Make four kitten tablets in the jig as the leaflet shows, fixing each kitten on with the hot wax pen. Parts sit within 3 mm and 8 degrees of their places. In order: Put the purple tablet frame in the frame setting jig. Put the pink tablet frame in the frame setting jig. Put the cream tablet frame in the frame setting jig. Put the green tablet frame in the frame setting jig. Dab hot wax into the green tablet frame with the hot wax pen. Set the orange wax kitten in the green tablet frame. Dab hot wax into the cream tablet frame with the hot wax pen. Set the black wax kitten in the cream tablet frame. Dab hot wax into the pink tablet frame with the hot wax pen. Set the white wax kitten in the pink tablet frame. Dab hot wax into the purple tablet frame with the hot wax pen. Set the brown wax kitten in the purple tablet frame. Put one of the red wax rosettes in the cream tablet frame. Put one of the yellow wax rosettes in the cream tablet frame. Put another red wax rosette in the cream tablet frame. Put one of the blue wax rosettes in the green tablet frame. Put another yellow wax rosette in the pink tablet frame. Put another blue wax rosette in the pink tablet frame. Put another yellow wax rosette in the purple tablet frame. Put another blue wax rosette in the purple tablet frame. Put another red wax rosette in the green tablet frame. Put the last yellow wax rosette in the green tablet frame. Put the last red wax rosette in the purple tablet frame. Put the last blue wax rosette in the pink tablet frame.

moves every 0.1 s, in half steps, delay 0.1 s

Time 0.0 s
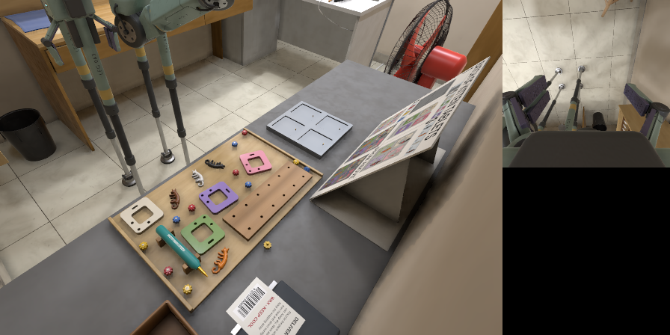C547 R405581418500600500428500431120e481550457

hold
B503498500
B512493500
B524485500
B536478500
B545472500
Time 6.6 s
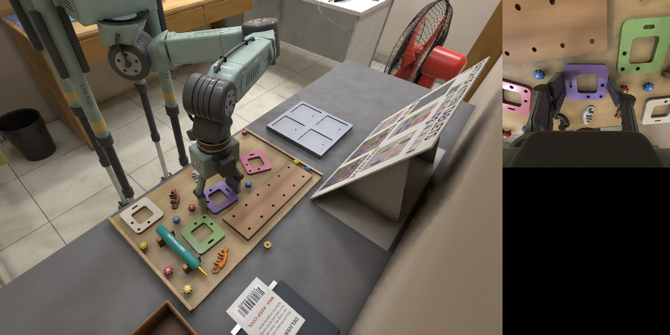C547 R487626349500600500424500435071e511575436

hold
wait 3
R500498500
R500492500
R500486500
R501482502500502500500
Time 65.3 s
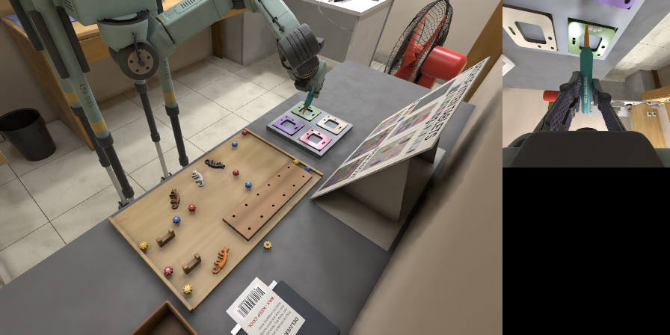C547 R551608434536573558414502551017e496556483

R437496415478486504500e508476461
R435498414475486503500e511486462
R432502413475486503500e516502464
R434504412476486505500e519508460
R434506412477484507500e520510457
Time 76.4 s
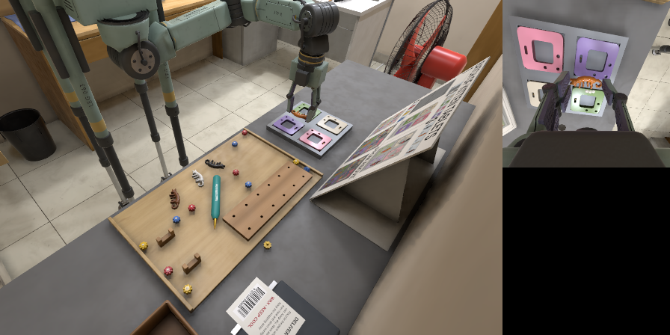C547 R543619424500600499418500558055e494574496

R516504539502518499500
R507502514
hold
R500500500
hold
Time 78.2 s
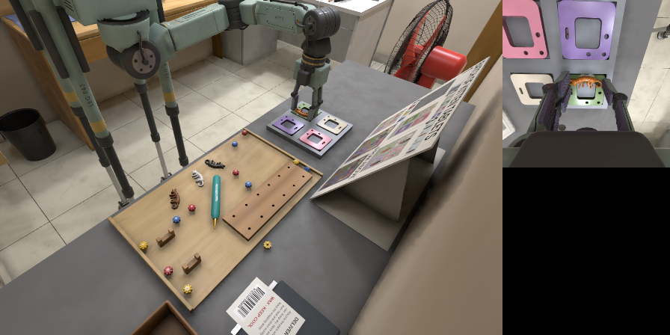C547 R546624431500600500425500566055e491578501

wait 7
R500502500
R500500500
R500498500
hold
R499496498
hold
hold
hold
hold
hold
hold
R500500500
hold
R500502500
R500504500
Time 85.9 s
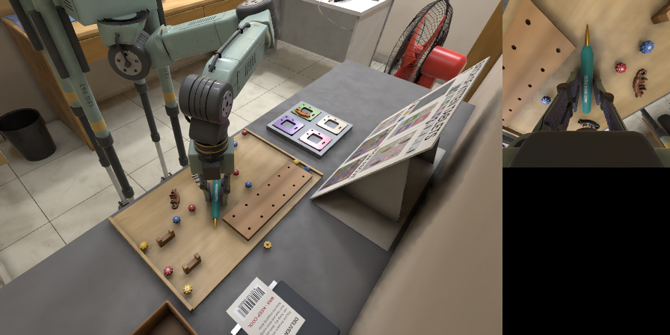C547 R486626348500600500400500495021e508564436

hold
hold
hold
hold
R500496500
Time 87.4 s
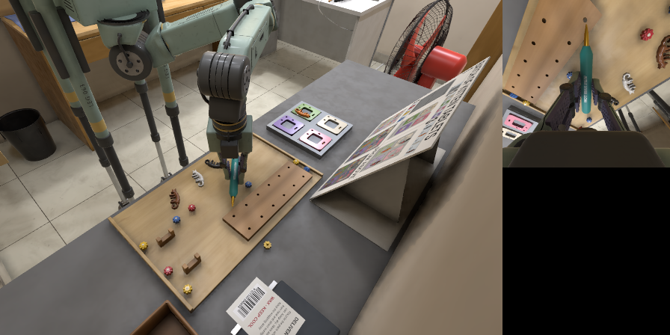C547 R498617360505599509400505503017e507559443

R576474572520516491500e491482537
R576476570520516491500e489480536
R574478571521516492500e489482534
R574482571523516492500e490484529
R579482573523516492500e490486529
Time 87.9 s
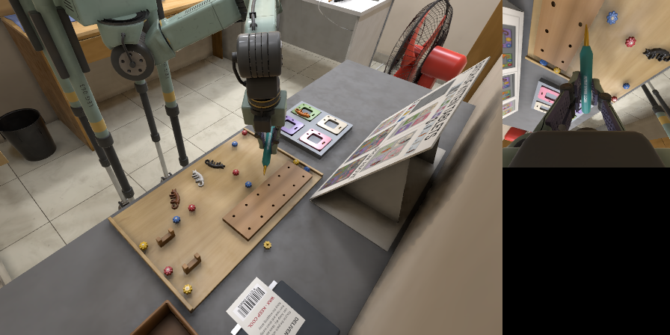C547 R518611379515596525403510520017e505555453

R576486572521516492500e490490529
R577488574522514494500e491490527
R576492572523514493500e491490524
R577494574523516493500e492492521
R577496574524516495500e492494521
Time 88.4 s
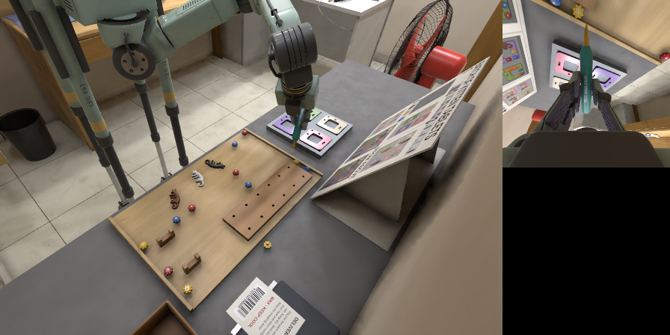C547 R539608398525588541407510535017e502552461

R577498574524514495500e493496519
R576500572522514496500e494498516
R576502572522514496500e494498516
R571502566522512496500e496500511
R565502558521510497500e499502507
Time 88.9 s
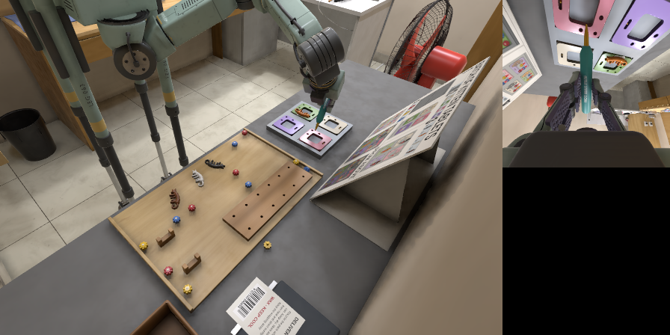C547 R559608418533577555413504548017e500551466

R547504542514508498500e498502505
R528502527508506498500
R511500510504504498500
R503500501
hold
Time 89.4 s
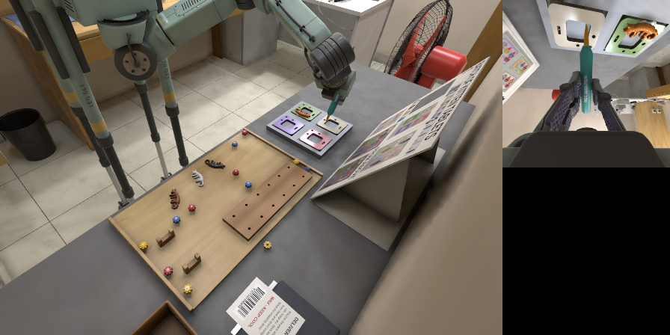C547 R568608426537571560415500553017e500551467

hold
R500500500
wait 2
R502502499
R502504499
R499508498
R499510498
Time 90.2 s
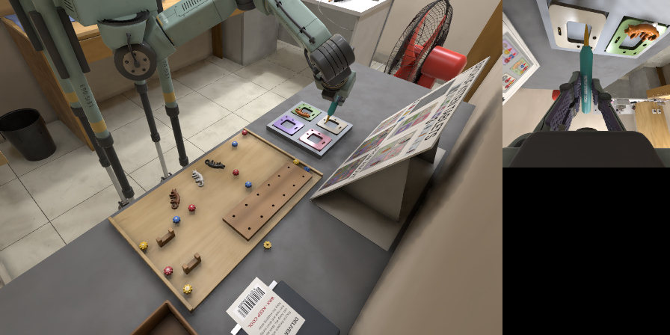C547 R568609426537571560415500553017e500552467

R500512500
R500510500
R500506500
R500504500
hold
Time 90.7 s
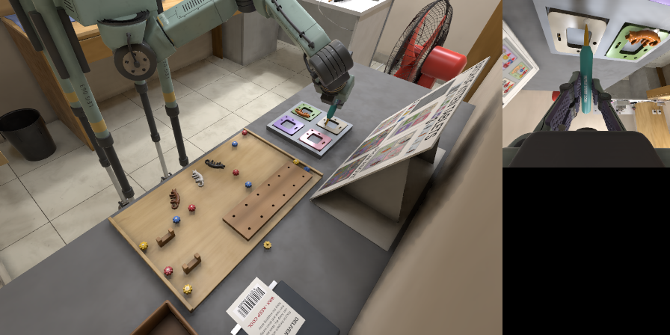C547 R568611426537571560415500553017e501553467

R502500499
R505500496
R506500495
R508500494
R508500494
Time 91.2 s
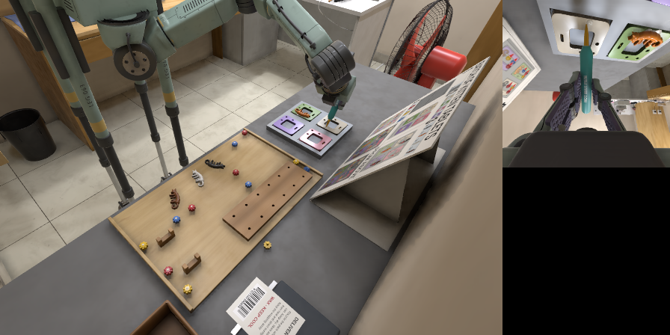C547 R569611425537571560415500553017e501554466

R507500492
R507500492
R507500492
R506500495
R505500496
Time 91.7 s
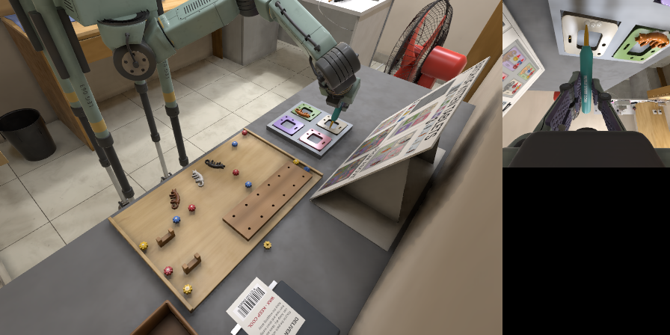C547 R571611423537571560415500553017e503555464

hold
R502498499
R502496499
R502492499
R499488498
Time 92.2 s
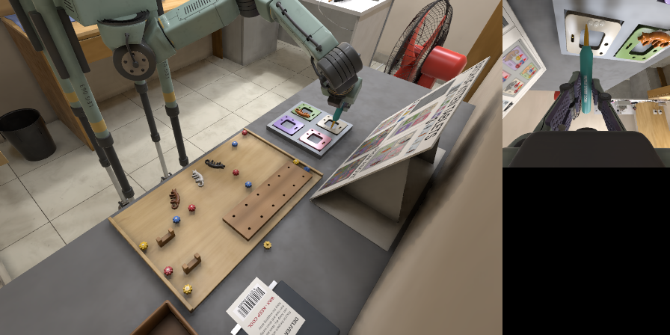C547 R572611423537571560415500553017e503555463

R498490501
R500492500
hold
hold
hold
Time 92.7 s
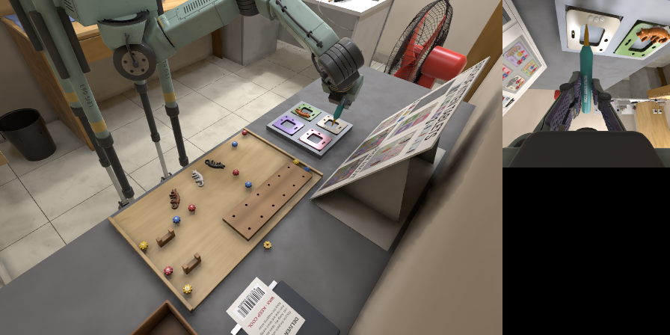C547 R572609423537571560415500553017e502554463

R492498493499498498500
R482496482495494498500
R464494462487490495500e499490489
R447494443481484493500e499490485
R433492428479480492500e503496479
R427494422478478495500e505500473
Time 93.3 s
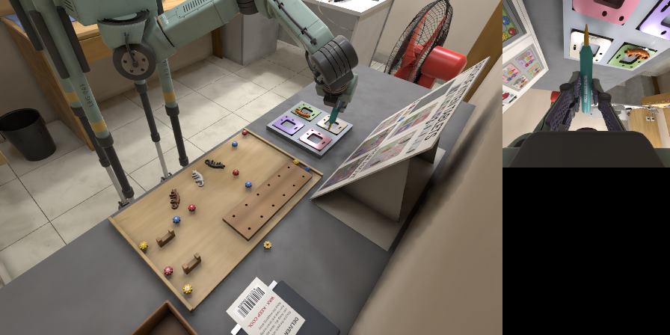C547 R565608415536575556412507547017e502552461

R426496420476476496500e506500471
R425496421475474494500e507502468
R423496417476474496500e507504463
R424498419479474497500e506504462
R422500415477472498500e506506457
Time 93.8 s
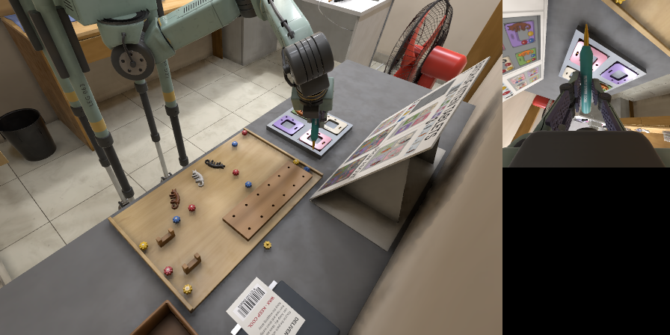C547 R545606394529584546405520524017e504553453

R424502419477472498500e504506458
R424504419477472498500e504506456
R426506418479472499500e503506454
R423508417478472500500e501506451
R423510417478472500500e499506452
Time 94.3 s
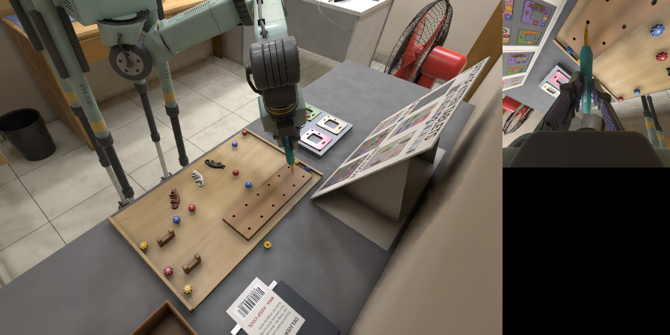C547 R524607372521591535403525494017e505554441

R423510417479472501500e497508448
R426512418481472502500e497508446
R426514420481470502500e495510447
R424516419479470503500e494512445
R425516421480472505500e490510447
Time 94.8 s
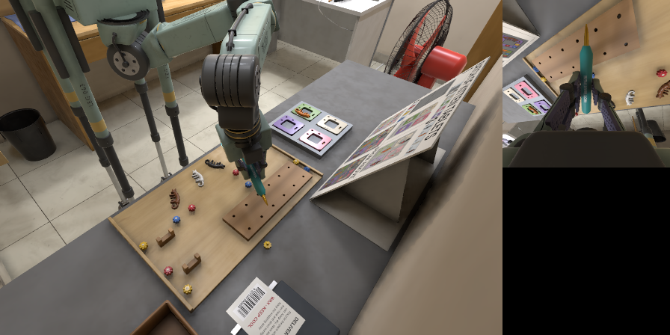C547 R504610350514597522409521464017e504556426

R424516419482470504500e489510443
R426518420482470504500e487512444
R426520420483470506500e485512445
R427520422484472508500e483514446
R433520428484474508500e483514450
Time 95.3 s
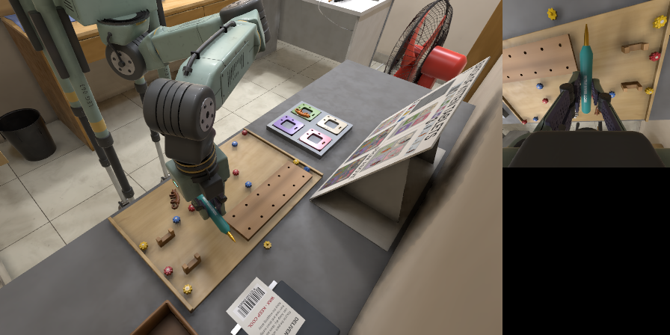C547 R483615329505599509422510438017e500559411

R447522443486478504500
R465522459490484502500
R483520479495492503500
R495518494
R499514498
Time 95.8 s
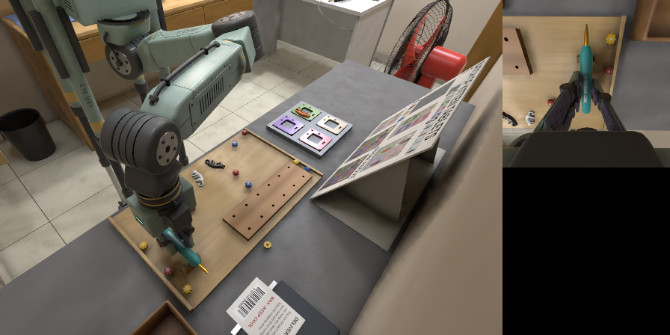C547 R471620315500600500434501425017e497562402

R500510500
hold
hold
hold
R500500500500500500510
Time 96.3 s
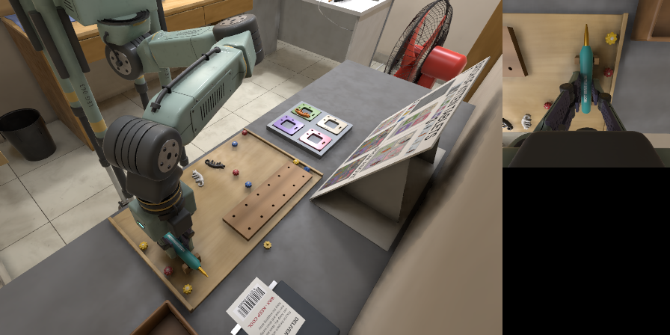C547 R471623315500600500434500425017e498564401

hold
hold
hold
R502498499
R502494499
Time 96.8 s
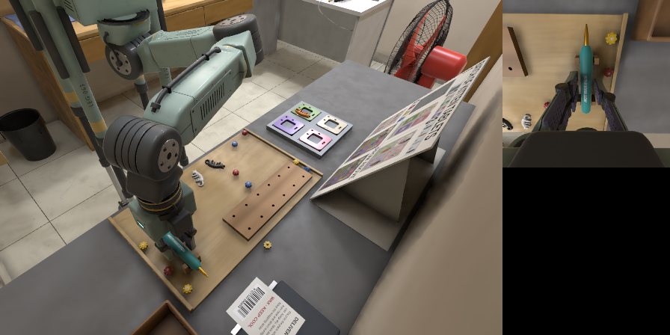C547 R471623315500600500434500425028e498564401

R500484500
R498476501
R501472506
R504472518500496500500e502478519
R509476542500492500503e512480539
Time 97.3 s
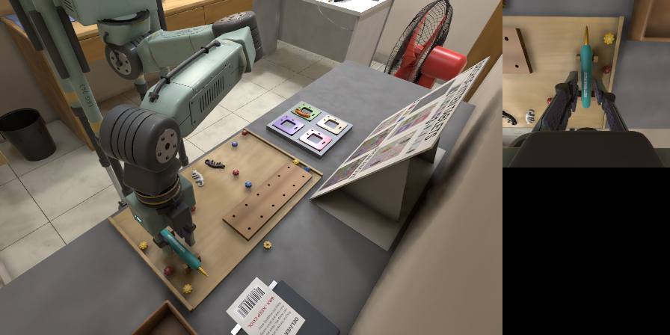C547 R471618315500600500434500425028e497562402

R515482568500486500500e530506559
R519488591500482500500e539514581
R522494602500480500500e535502596
R522498611503478501500e527492607
R522504611503478501500e520492612
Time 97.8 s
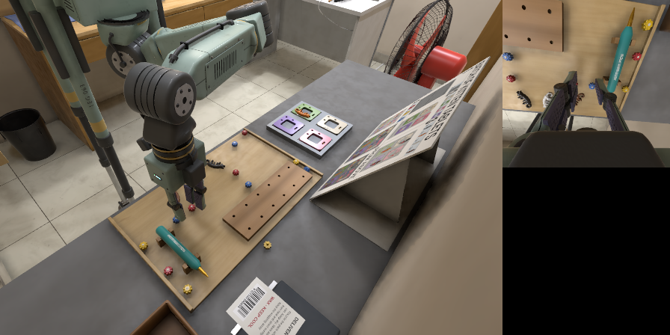C547 R475614334501600499444500417031e504561420

R524512611501478502500
R524518611501478502500
R521524605503478501500
R519526595503480501500e494508600
R515522579503484501500
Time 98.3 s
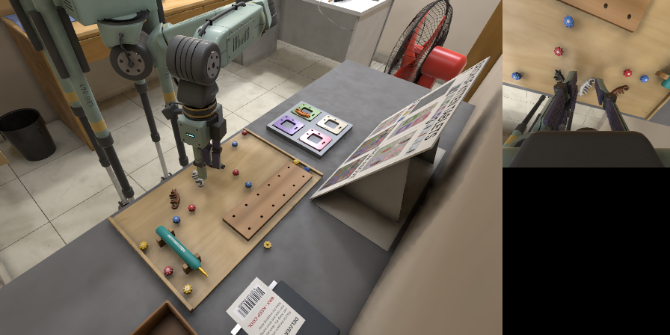C547 R481617363500600499462499408031e508562450

R511514550503490501500
R506508526
R502504510500498500500
hold
hold
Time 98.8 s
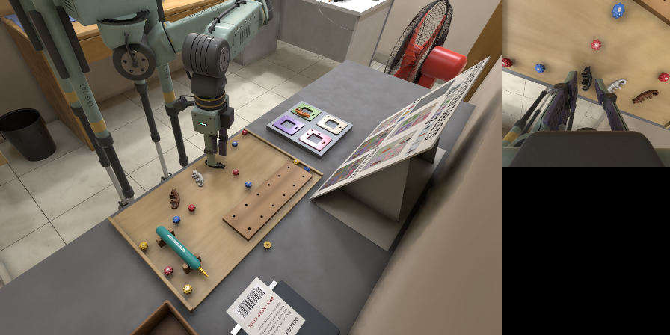C547 R483621376500600500470500405031e506563464

hold
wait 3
R500502500
R500504500
R498506501
R497508499
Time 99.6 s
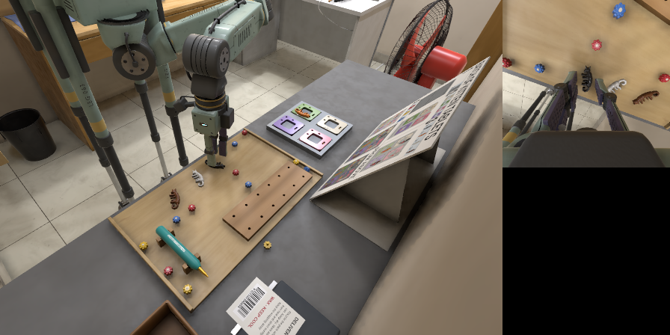C547 R483621376500600500470500405031e506563464

R499512498
R499514498
R498516501
R498516501
R500512500
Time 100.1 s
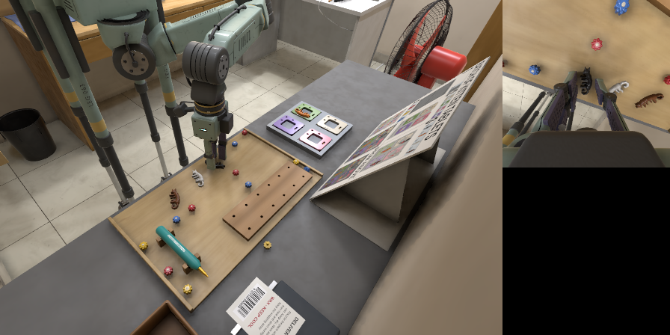C547 R483625376500600500470500405031e507565463

R500506500
hold
hold
R500500500500500500484
hold
hold
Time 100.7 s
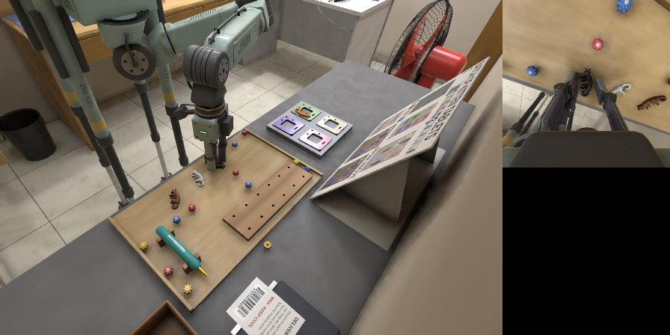C547 R483626376500600500470500405029e507566463

hold
hold
hold
hold
R500500500500500500490
hold
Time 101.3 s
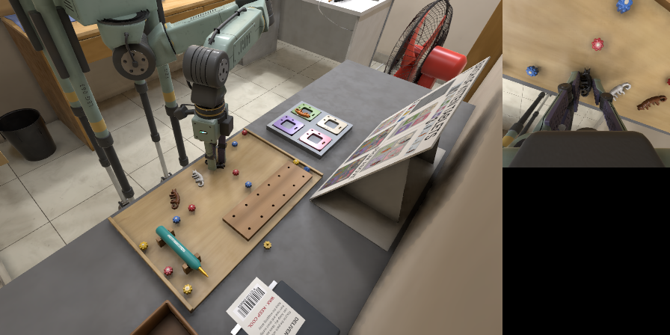C547 R483626376500600500470500405022e507566463

hold
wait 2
R500498500
R500496500
R500492500
R503490501
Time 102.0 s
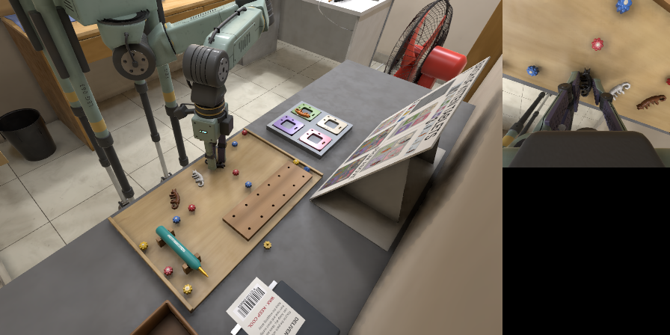C547 R483626376500600500470500405022e507566463

R508488503500502500500
R518486509
R538482520500506500500e491498528
R560480529500510500500e489504538
R577478536502512499500e488508545
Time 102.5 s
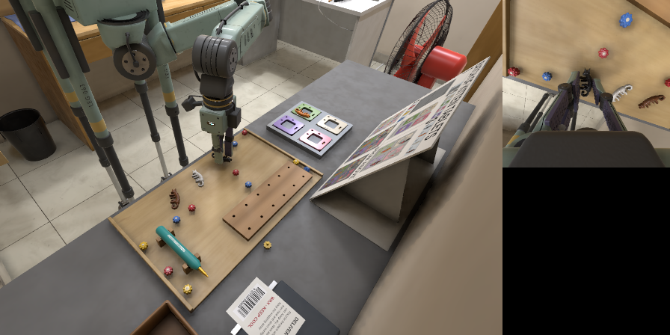C547 R489622379500600499467500406022e506565467

R589478542502512499500e488512545
R595480546502514499500e488512544
R597482545500514500500e489514538
R595486546500514500500e490514531
R596490548501514497500e492514526
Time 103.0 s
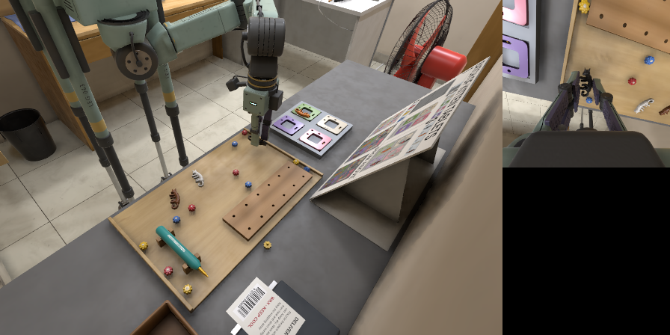C547 R513616390499600500455499411022e503569478

R596496548501514497500e494514520
R594498544501514497500e497512512
R597502545501514497500e498512510
R594508544502514499500e500510504
R595512546500514500500e504512498
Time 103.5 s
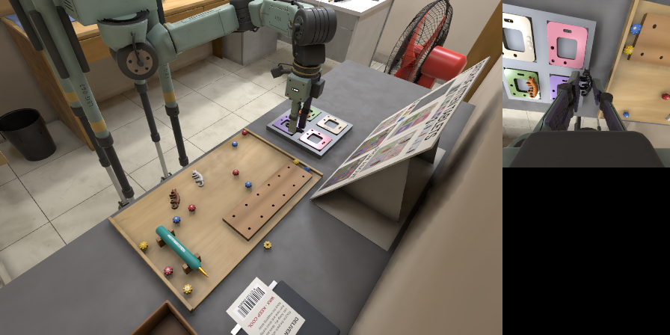C547 R538615402500600500444500417022e502572483

R591514543499514498500e505512496
R589514542501514497500e506510490
R576514535501512497500e507508488
R556510524501508497500
R536508516501506497500
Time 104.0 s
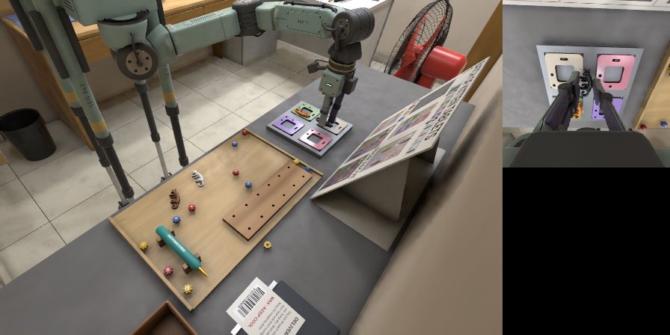C547 R561619413499600500434499424022e503575481

hold
R504500500
hold
hold
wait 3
R499504498
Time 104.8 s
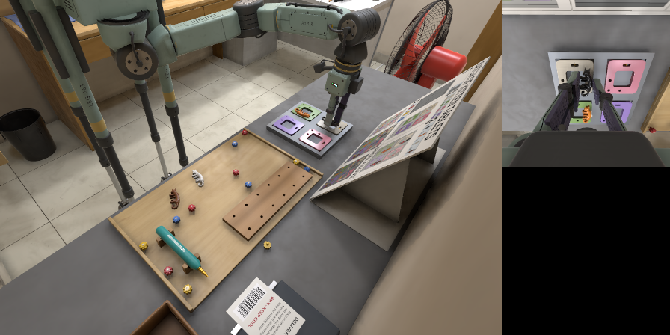C547 R564619415500600500433500426022e504576480

R499506498
R499510498
R500510500
R500512500
R500510500
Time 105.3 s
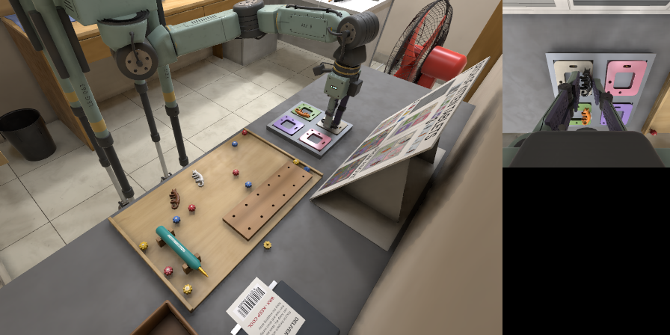C547 R564621414500600500433500426022e504577480

R500510500
R500508500
R500508500
hold
R500506500
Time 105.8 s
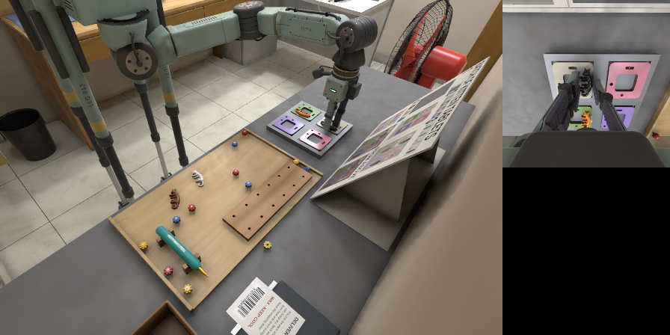C547 R564623414500600500433500426022e504578480

hold
hold
hold
hold
hold
R500504500
R500502500
hold
R500500500
R500498500
R500496500
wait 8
R500502500
R500504500
